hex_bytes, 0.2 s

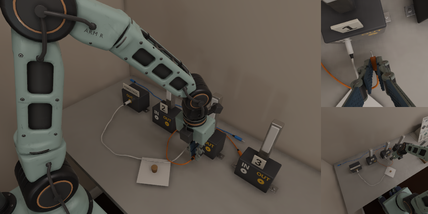R 121 580 493, 13 98 16, 74 1 -67, 10. Camera 643, 1 62 79, 100 -1 0

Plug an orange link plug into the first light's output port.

84380784B80181181CFFF
